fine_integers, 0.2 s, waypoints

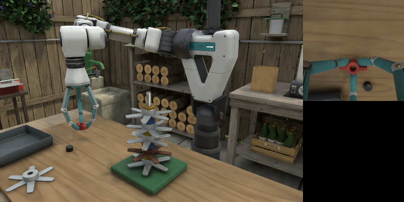R 531 -180 63, 0 0 -100, 42 91 0, 20, tips 0 -16 199, 13 8 199, -16 9 199. Base. Camera 873 512 376, -67 -68 -29, -71 70 -1
53053,-18020,6327,-6704,-30654,-24,2005,0,-1619,19866,1262,762,19851,-1603,894,19911,0,0,0

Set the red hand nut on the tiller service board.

53110,-18360,2993,-6841,-30699,33,514,0,-480,19537,-94,71,19354,18,-278,19215,-1,0,-1
